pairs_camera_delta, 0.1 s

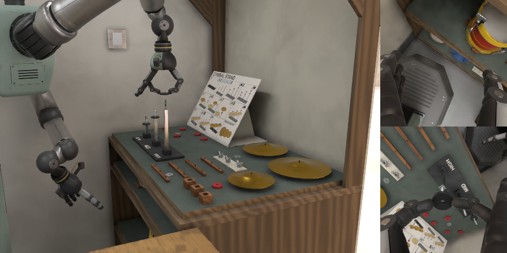R -92 -116 1302, 1 97 23, -99 -2 12, 27, tips 0 -25 129, 23 91 138, 0 20 130, -23 92 138. L -392 284 1384, 37 70 61, 81 7 -58, 126, tips 0 76 145, 23 -74 147, 0 -74 147, -23 -74 147. Base. Camera 1254, -1 -97 -24

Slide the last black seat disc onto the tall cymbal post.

R: position x=+0 y=+11 z=+4 grip=-14 thumb thumb_x=+0 thumb_y=+3 thumb_z=-1 index index_x=+0 index_y=+0 index_z=+0 middle middle_x=+0 middle_y=-4 middle_z=-2 ring ring_x=+0 ring_y=+0 ring_z=+0 | L: position x=+0 y=+0 z=+0 rotation rx=+0.0 ry=+0.0 rz=-0.1 | base forward=+0 left=+0 turn_left=+0.0
